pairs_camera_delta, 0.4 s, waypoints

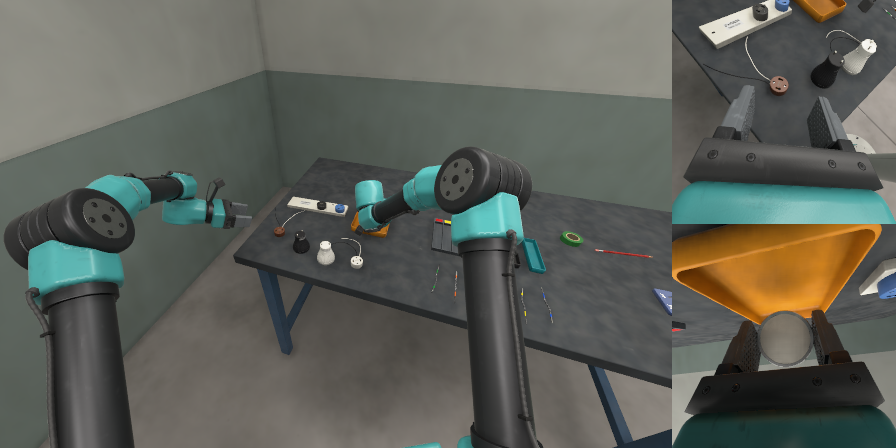R 138 -48 976, 20 20 96, -95 -21 24, 59. L -304 -29 874, 82 7 56, 43 58 -70, 62. Camera 1511, 0 -77 -64

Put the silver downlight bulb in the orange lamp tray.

R: position x=-2 y=+12 z=+10 rotation rx=+0.0 ry=+0.4 rz=+0.3 grip=-4 | L: position x=+0 y=+0 z=+0
